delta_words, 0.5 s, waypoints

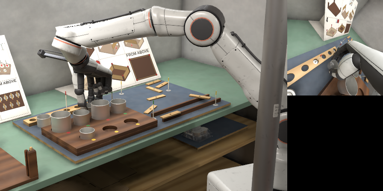R -192 568 1486, 0 100 0, 40 0 92, 38, tips 22 35 176, 34 94 178, 9 95 178, -14 57 94, -30 55 85. Base. Camera 1413, 0 34 94, 100 1 0

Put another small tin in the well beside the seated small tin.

R up 64 near 1 close 16t500509499i499498499m500494498r500500492l501501493 B500500500
